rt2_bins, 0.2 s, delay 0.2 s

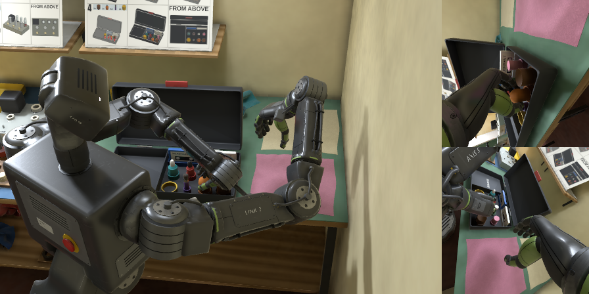R 558 -145 1017, 1 0 -100, 9 100 0, 59, tips 15 10 124, 21 84 125, 4 84 125, -12 85 122, -28 87 109. L 429 5 870, -17 65 -74, -97 -24 1, 27, tips 15 -25 124, 22 -68 126, 4 -66 124, -13 -60 122, -28 -62 109. Base. Camera -446 -770 1953, 60 49 -63, 60 -80 -4

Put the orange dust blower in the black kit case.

0 128 128 128 128 128 128 98 128 128 128 128 128 128 128 128 128 128 128 128 128 128 128 128 128 126 128 128 128 224 128 128 128 128 128 128 128 128 128 128 128 128 128 128 128 128 128 128
